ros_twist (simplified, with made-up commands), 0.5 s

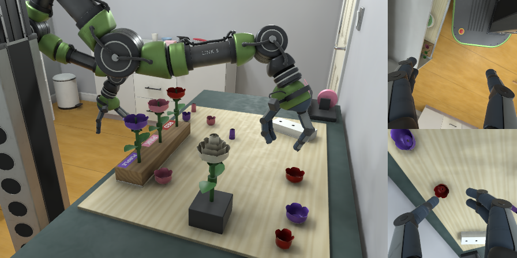R 698 -260 961, -1 1 -100, -77 64 1, 51, tips 0 -35 145, 12 34 147, -12 34 147. L 141 220 768, 15 0 -99, -99 0 -15, 126, tips 0 75 145, 12 -74 147, -12 -74 147. Base. Camera 481 -947 1308, -1 91 -42, 100 1 0

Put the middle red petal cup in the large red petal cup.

right_twist: {linear: {x: 0.044, y: -0.015, z: -0.077}, angular: {x: 0.00, y: 0.00, z: 0.00}}
right_gripper: {position: 0.051}
right_thumb: {thumb_x: 0.000, thumb_y: 0.000, thumb_z: 0.000}
right_index: {index_x: 0.000, index_y: 0.000, index_z: 0.000}
right_middle: {middle_x: 0.000, middle_y: 0.000, middle_z: 0.000}
left_twist: {linear: {x: 0.000, y: 0.000, z: 0.000}, angular: {x: 0.00, y: 0.00, z: 0.00}}
left_gripper: {position: 0.126}
left_thumb: {thumb_x: 0.000, thumb_y: 0.000, thumb_z: 0.000}
left_index: {index_x: 0.000, index_y: 0.000, index_z: 0.000}
left_middle: {middle_x: 0.000, middle_y: 0.000, middle_z: 0.000}
cmd_vel: {linear: {x: 0.000, y: 0.000}, angular: {z: 0.000}}
